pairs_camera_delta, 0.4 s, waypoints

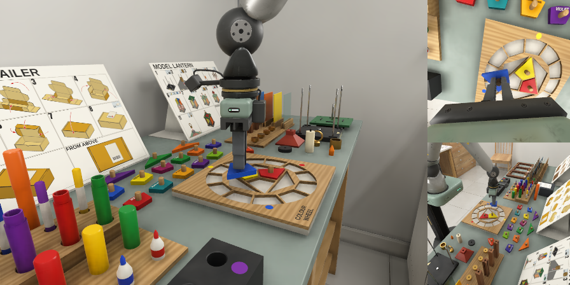R 49 34 500, 3 96 29, 25 -29 92, 11. Base. Camera 1040, -3 -96 -29

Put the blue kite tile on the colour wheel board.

position x=+44 y=+4 z=+28 rotation rx=-1.2 ry=-32.4 rz=-10.2 grip=-11
